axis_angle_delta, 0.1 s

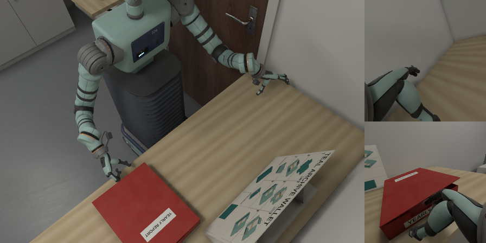R 431 -433 43, 61 50 -62, 61 -79 -4, 41, tips 13 3 105, 13 77 105, 5 37 62. L 616 271 72, 31 -2 -95, -45 -88 -13, 81, tips 12 31 89, 18 -110 89, 4 -111 91. Base. Camera 953 -542 1048, -44 36 -83, 70 71 -7

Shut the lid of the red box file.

right position: -1.1 0.0 0.2; rotation: -0.79 -0.35 0.50 0.1; gripper: 4.0; thumb: 0.0 0.0 0.0; index: 0.0 -0.2 0.0; middle: 0.0 -0.1 -0.1
left position: 0.0 0.0 0.0; thumb: 0.0 0.0 0.0; index: 0.1 0.0 0.1; middle: 0.0 0.0 0.0
base: 0.0 0.0 0.0
